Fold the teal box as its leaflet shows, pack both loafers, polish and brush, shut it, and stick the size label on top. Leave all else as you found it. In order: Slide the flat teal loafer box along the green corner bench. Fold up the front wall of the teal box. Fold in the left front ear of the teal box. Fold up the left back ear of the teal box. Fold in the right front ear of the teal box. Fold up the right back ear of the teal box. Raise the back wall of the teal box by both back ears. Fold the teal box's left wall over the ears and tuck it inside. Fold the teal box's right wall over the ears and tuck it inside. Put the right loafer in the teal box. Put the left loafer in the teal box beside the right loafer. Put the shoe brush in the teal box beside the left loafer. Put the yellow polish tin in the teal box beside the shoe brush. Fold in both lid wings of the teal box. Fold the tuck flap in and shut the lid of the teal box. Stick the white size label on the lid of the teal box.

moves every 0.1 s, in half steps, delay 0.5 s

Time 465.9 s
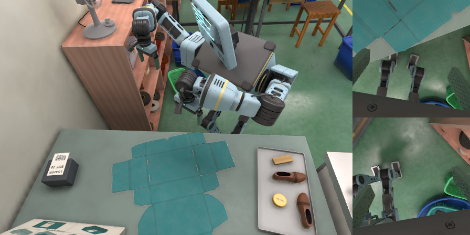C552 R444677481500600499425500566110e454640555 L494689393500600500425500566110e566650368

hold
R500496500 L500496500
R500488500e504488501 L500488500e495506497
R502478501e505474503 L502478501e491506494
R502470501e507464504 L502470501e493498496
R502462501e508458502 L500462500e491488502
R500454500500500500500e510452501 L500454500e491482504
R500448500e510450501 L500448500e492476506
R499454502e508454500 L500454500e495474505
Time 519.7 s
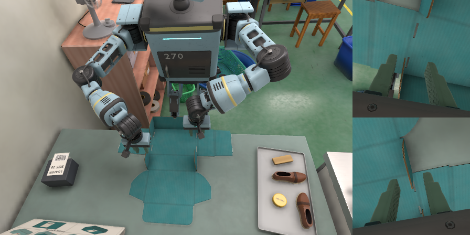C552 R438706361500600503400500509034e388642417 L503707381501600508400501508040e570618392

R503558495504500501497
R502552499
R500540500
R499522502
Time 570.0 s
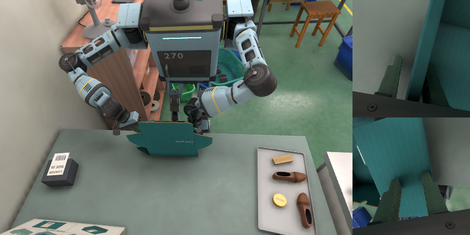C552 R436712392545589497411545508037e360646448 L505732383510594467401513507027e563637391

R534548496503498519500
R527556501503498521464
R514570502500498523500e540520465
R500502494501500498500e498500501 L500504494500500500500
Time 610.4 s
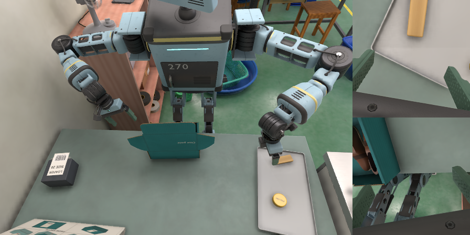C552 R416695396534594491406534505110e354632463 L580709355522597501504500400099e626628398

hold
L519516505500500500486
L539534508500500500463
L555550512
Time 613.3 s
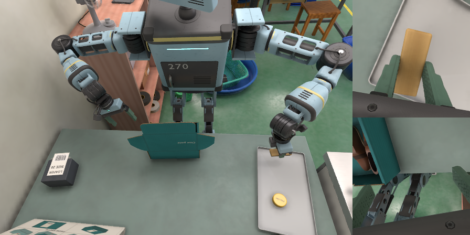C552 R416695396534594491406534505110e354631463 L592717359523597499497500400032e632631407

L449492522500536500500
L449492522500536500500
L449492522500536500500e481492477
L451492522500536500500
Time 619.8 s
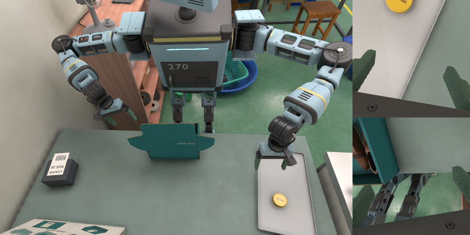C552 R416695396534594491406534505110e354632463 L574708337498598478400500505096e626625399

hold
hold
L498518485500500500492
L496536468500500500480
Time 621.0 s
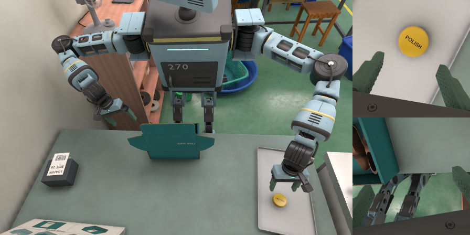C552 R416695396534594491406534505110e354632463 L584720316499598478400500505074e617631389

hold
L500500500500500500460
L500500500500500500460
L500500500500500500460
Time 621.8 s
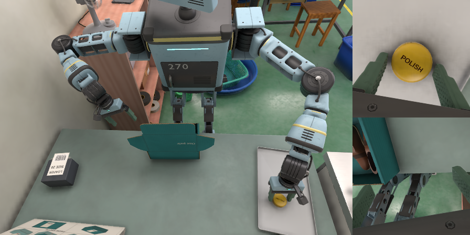C552 R416695396534594491406534505110e354631463 L583732312499598478400500505057e610638385

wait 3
L500472500
L497446503
L484430521
L468436543
L453454560e526460521
L444476574500502500500e520470518
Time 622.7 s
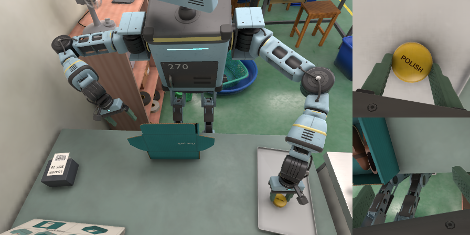C552 R416695396534594491406534505110e354631463 L583732312499597478400500505051e610638385

L440486581e517480515
L440488581e512488511
L438488581500500500500e505490505
L438486581e501490502
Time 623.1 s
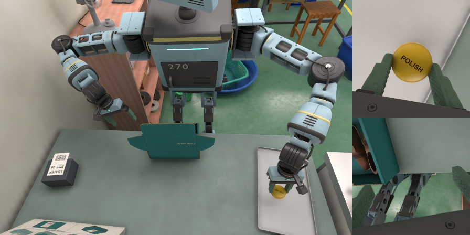C552 R416695396534594491406534505110e354631463 L579718318499597477400500505051e616631388

L439490583e497496497
L438486581e492496492
L438488581e483498485
L438488581e476498479
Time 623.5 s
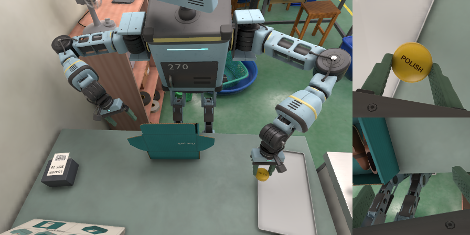C552 R416695396534594491406534505110e354632463 L566714336499597477400500505051e619626392

L438488581e470498474
L438490581500502500500e461500467
L434488578
L429488575
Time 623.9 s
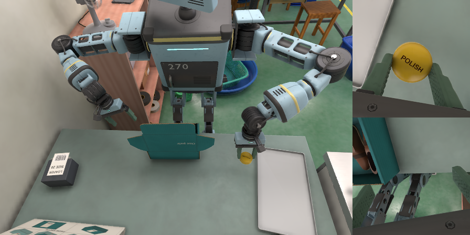C552 R416695396534594491406534505110e354632463 L554712352499597477400500505051e619624391

L423492567
L415494557501500502500e403510452
L407496546e389510457
L404496537e385514464
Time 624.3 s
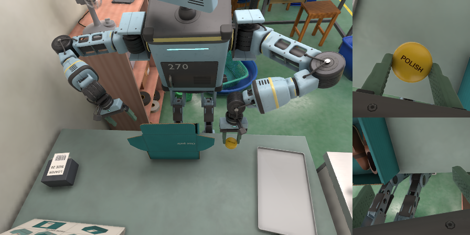C552 R416695396534594491406534505110e354632463 L539709372499597477400500506051e612624385

L402498528e385516474
L401502524e389518484
L404512521e394522493
L416530520e409532501
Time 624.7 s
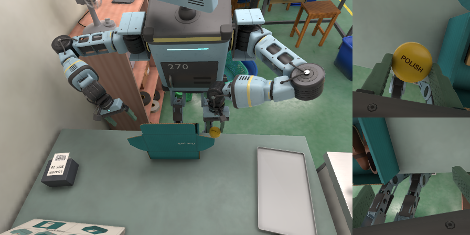C552 R416695396534594491406534505110e354632463 L522707386499597477400500506051e594626375

L449562512e441546505
L483586504e473556508
L500588500e492556506
L502572499
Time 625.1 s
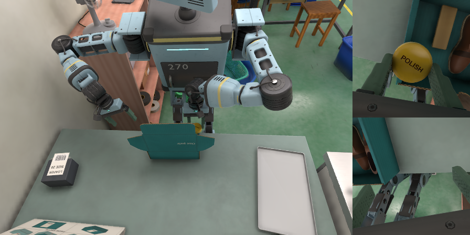C552 R416695396534594491406534505110e354632463 L500707392499597478400500506051e568629369

L502552499
L500534500500500500513
L500518500
hold
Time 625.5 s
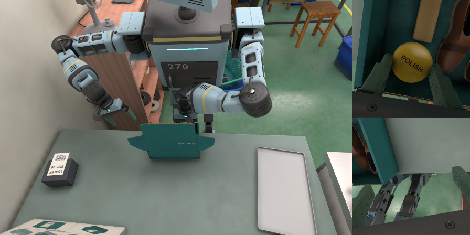C552 R416695396534594491406534505110e354631463 L491722395499597477400500506051e554639370

hold
hold
hold
R502498494492494498500 L501472502
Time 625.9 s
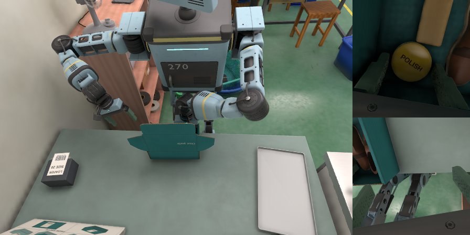C552 R416695396534594491406534505110e354632463 L491732394498597478400500506060e554647372

R504494486484486498500 L500444506e502462492
R503490482478480498500 L499420510e500446492
R503488480476476498500 L500408515e502444492
R503488480474476497500 L501418513e503452495
R506490479474476497500 L504440509500502500508e503462497
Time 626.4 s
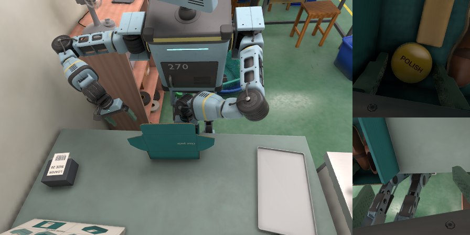C552 R416695396534594491406535505110e354632463 L491732394499597478400500506064e554648372

R506490479474476495500 L515450498496508501500
R506488479474476495500 L531452485491518502515
R506486479472478497500 L541442476487526503500
R506488479472478497500 L549434471485530502511
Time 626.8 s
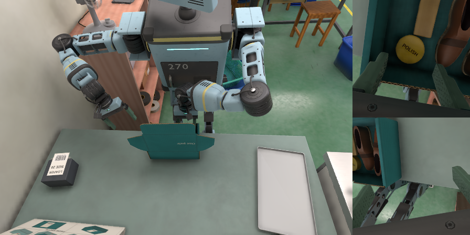C552 R417693392538591481408535484110e354631465 L491714397498597477400500506064e554637370

R505488481474476495500 L549432469485530502500
R505488481474476495500 L546430464484530504508e592438522
R505488481474476497500 L539430454484532504500e598440529
R505486481474476497500 L531432444484532504506e598450538
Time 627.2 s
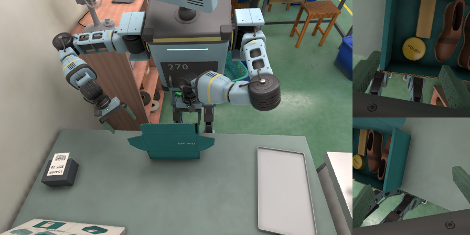C552 R418691387544585471414532461110e354631468 L496702395495596474401499516083e559629369

R505488481474476497500 L519436433486530505500
R505486481472476497500 L509438424488528505500
R506488483474476495500 L505450433491522504500
R505488483474478495500 L502464451493516502500
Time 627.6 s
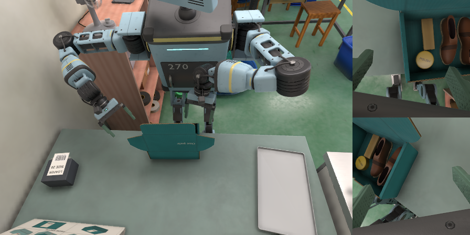C552 R419688383551578464422525443110e354630469 L505689389486593466407499536102e577616372

R504490485478480498500 L500482475496510501500
R503492488484484500500 L500494492
R502496494490492499500
R501500498496498499500
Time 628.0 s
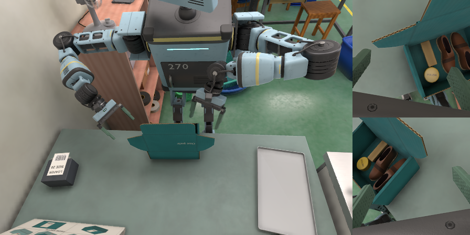C552 R420685379561568459436511424110e354631469 L509673373472588461418500558108e597608380

hold
hold
hold
hold
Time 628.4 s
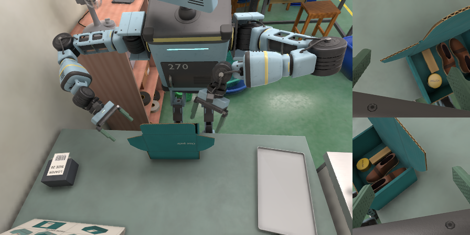C552 R421683375568561458447500415110e354631467 L509670368469587461422500563108e602607383

L499502502
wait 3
L501500498
R499500498 L499500496 B498500500
R500500494 L500500492 B496500500
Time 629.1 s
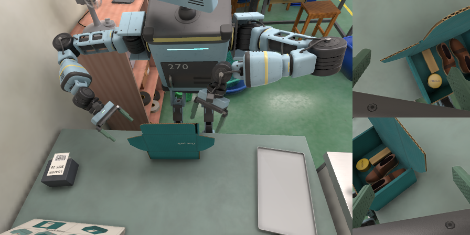C552 R421683375568560458447500415110e354631467 L509670368469587461422500563108e602607383

R501498490 L498500491 B494499501
R499498487 L499500487 B493499501
R496500483 L498500483 B492499501
R497500481 L499500479 B490499501
R499500479 L498500475 B488499501
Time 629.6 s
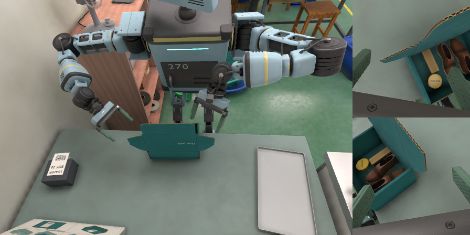C552 R421683375568560458447500415110e354631467 L509670368469587461422500563108e602607383

R498500477 L498498475e500498500 B487499501
R498500475500502500500 L498498475e500496500 B486499501
R499500471 L497500470e499502498 B485499502
R497502470 L498500468e499504498 B485499502
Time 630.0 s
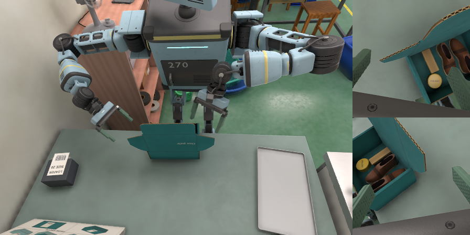C552 R421683375568560458448500415110e354632467 L509670368469587461422500562108e602608386

R497498470 L498498468500502500500e496498499 B485499502
R497500470 L496500468e497502497 B484498501
R497502470 L498502468e495508495 B484498501
R497498470 L496498468e497500497 B484499502
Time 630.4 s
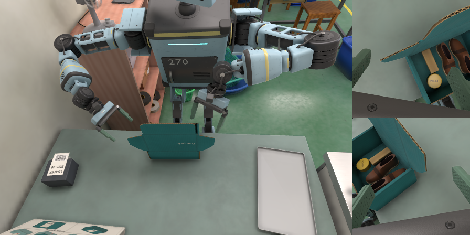C552 R421683376568560458447500415110e354633468 L509670368469587461422500562108e602608392

R497500470500502500500 L498500468e495502497 B484499502
R500500469 L500500469e495502497 B485499501
R497502472 L499500473 B486499501
R496500474 L496500474 B487499502
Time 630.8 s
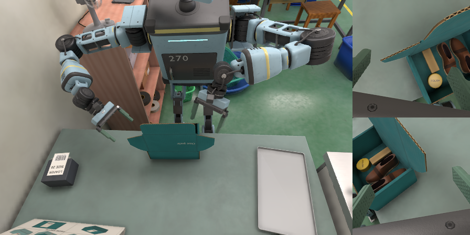C552 R421683375568560458448500415110e355634468 L510670368469587461422500562108e602608398

R498500477 L496500474500502500500 B488499502
R501500482 L499500479 B489499501
R498500483 L499500481 B491499500
R500500485 L498500485 B493499500
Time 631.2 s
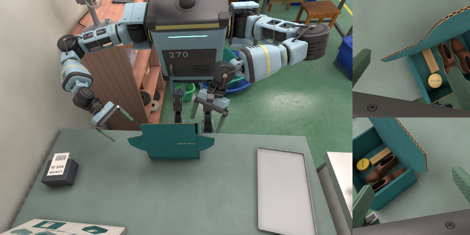C552 R421683375568560458448500415110e356635469 L510670368469587461422500562108e601609405

R499502487 L499500487 B494499501
R498502491 L501500490 B495500501
R499500496
hold
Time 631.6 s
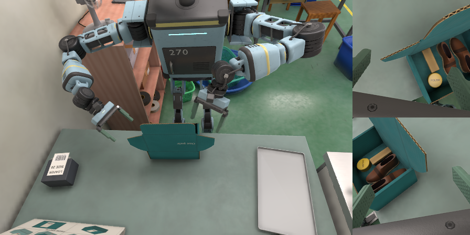C552 R421683376568560458448500415110e358636469 L510670368469587461422500563108e600610410

L501502498
hold
hold
hold
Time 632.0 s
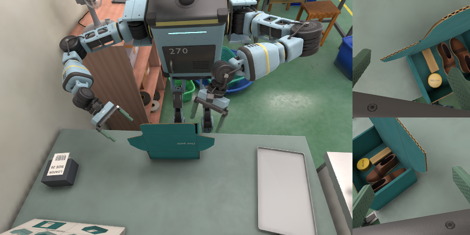C552 R421683376568560459448500415110e358636470 L509670368469587461422501562108e600610412

R509502504 L498510508
R520510503 L495524513
R531522492 L487542501
R540534479 L482552481
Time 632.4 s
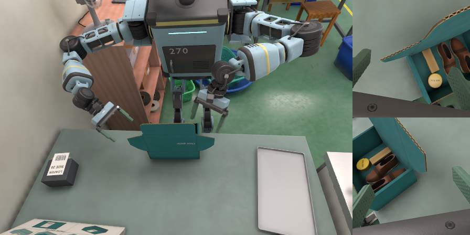C552 R421683375568560459448500415110e358636470 L510670368469587461422500562108e600610412

R541538476 L480556472
R537532477 L482550475
R529524483 L486538484499500502500e480518489
R523520490500500500482 L490528489499500502484
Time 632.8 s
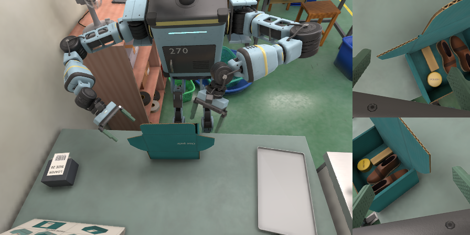C552 R424685376568560458448500415110e359637469 L509674370469587461422501562108e600611412

R512510495 L495514495
R502502499500500500465 L498506499500500500469
R499500502 L501502504
R499500504500500500472 L500500506500500500471
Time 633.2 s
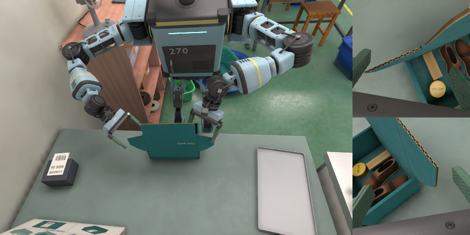C552 R432692370568560459448500414110e362640462 L505685365469587461422500563108e594618408

R499500504 L500500506
R501500504500500500471 L498500506500500500472
L500500506
R501500502500500500476 L501500504500498500475
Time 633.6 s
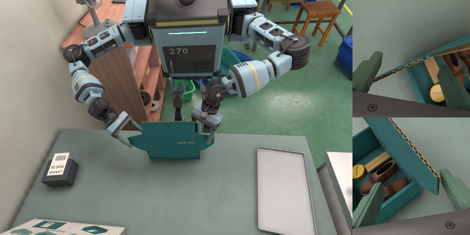C552 R435694369568560459448500414071e363642459 L504688364469586461422500562071e593620407

R501500502
R501500502 L499498502
hold
R499500502500500500497
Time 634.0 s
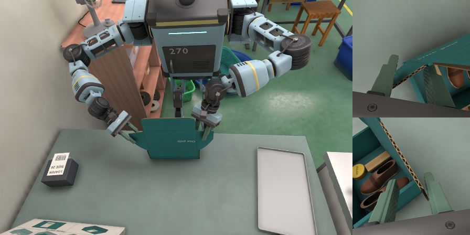C552 R434694370568560459448500415036e363642459 L504688365469586461422500563037e593620407

R499500502500500500494 L500500500500500500488
R500500500500502500495 L500500500
hold
R494502498500502500500
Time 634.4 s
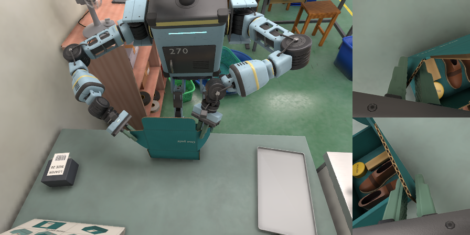C552 R435694371568560459448500415012e363642460 L504688366469587461422500562012e593620408

hold
R494500498
hold
hold
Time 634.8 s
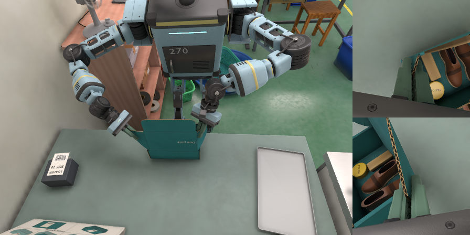C552 R435694371569560459449500414004e363642460 L503688366469587461422500563002e593620407

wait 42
R494500498500504500500
R496500501500514500500 L504500501501494502500
R499502504502524501500e494478509 L502500501499488502500
R500502506502526501500e495468505 L502500501499484502500
R500502508502526501500 L502500501499484504500
R502500509502526499500 L500500500499484504500
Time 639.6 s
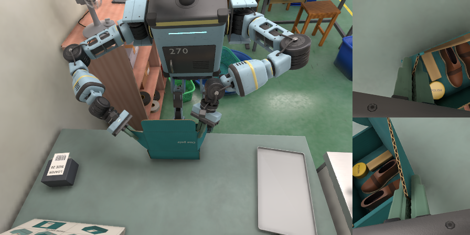C552 R435694371569560459449500414003e363642460 L503688366469587461422501563002e592619407

R504502509502524499500 L500500500499484502500
R504500507502524501500 L500500500499484502500
R504500507502524501500 L500500500499486502500
R507500506502526499500 L500500500499484502500
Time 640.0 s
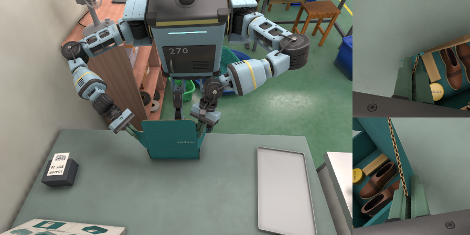C552 R436694372564560452440499420003e362638461 L503688366472587459419501559002e591619407

R511500507502532499500 L500500500499478502500
R513500505502538499500 L498500501499476502500
R513500505501538498500 L498500501499476502500
R511500505501538498500 L496500501499478502500e479496494
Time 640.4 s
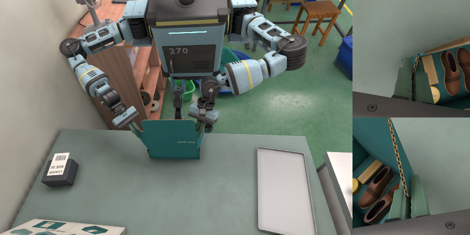C552 R437694373554560441427499432003e361636462 L503688367476587456413501549002e589619406

R514500504501536498500 L496500499499478502500
R514500502501536498500 L496500499499476502500
R514500502502536499500 L496500499499476502500
R515500500501536498500 L496500501498478501500
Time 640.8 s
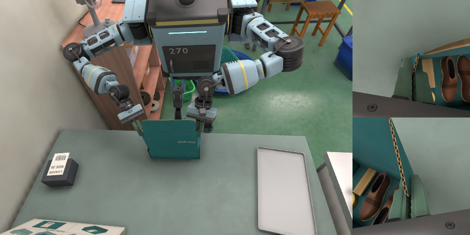C552 R439694375538560430412499452003e362643463 L503688367483587453406501535002e586620405

R515500500501536498500 L498502501498480501500
R514498502501532498500 L498502501499484502500
R512498503501526498500e536516464 L498500501500486500500
R507502504496516499500 L497502505494492500500
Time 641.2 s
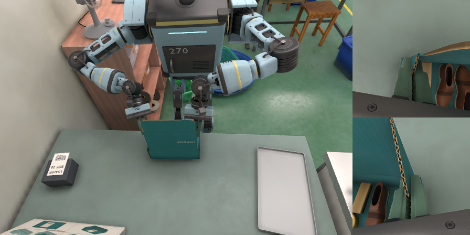C552 R442694376517560422402499479003e367651457 L502688367491587451402500518002e581620404

R504506507487506501500 L499506512485498500500
R502512515477500500500 L501510521475500502500e494500498
R501514519471498501500 L501512527468500502500
R501516519469498500500 L501514529468500502500
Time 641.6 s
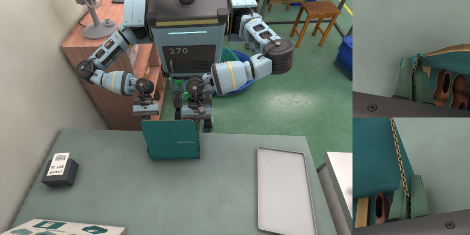C552 R445694376495560420400500506003e376658447 L502688367498587450400500503002e577620403

R502516517469500500500 L501514527468500502500
R502518517468498502500e503526521 L501516527468500502500
R500520516468496502500e503522519 L501520527469502500500
R500520515470496503500 L501520527469504500500
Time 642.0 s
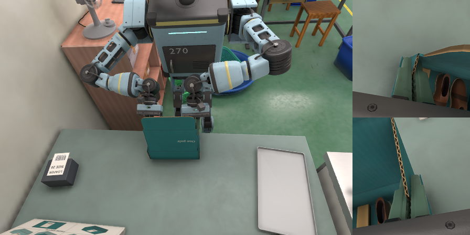C552 R446695378488551415401500514002e378662446 L502688370500581441400499499002e576620403

R501520513470496505500 L503522528469504500500e466530497
R499518512472496503500 L502520523473504499500
R499514510479496503500 L501516519480504499500
R500508506487498501500 L501512513487502501500
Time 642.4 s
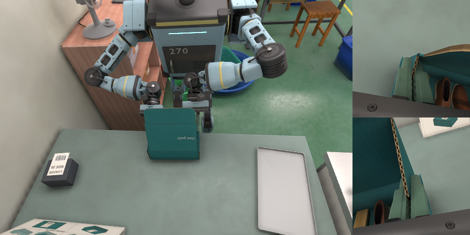C552 R446699382489529405401502512003e379670452 L502691376499564423400498500002e572624402

hold
hold
hold
hold
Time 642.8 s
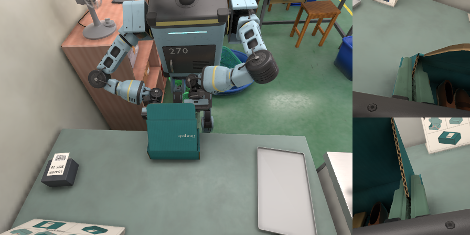C552 R446704385491506401400501509003e380675456 L502694381496544410400499504002e564630402

hold
R502496501
hold
hold
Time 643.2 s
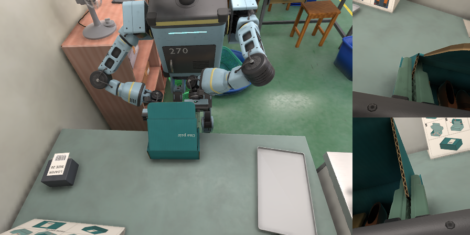C552 R446705386492500400400501508002e381676457 L502695382496538408400499504002e562632402

L499504502
hold
L500500500500500500500
R501500498500498500500
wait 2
L500500500500500500500
hold
